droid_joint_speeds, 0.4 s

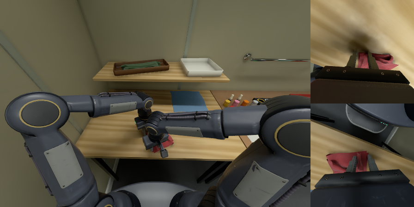R joints -35 22 13 117 -24 56 38, 304 1 16, 6 3 -100, -43 90 0, 32. L joints -11 30 23 101 -26 68 -107, 395 45 18, -8 -4 -100, 43 -90 0, 32. Torso joints 308. Base. Head 0 42. Camera 56 0 549, 74 0 -67, 0 -100 0

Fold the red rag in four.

[0.00, -0.02, 0.01, -0.03, 0.02, 0.05, -0.02, 0.71, 0.00, -0.06, 0.03, -0.08, 0.04, 0.13, -0.04, 0.71, 0.000, 0.000, 0.000, 0.000, 0.00, 0.00]
